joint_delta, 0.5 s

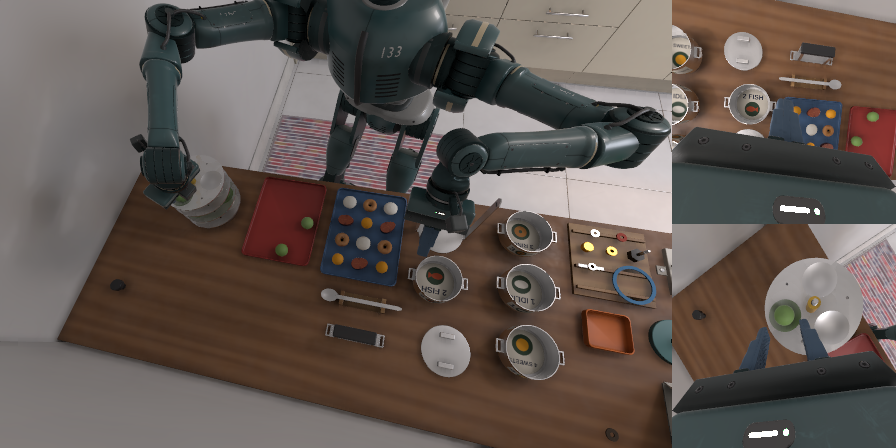R joints 113 25 -116 69 -87 102 130, 562 -277 211, -2 -49 -87, -100 6 -1, 43. L joints 120 68 -102 125 -99 85 66, 450 291 242, 49 9 -87, 17 -99 0, 0. Torso joints 342. Base. Camera 675 251 833, -31 -22 -93, -46 88 -6

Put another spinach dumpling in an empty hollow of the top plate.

R476444526639438404433500 L500500500500500500500501 B500500500
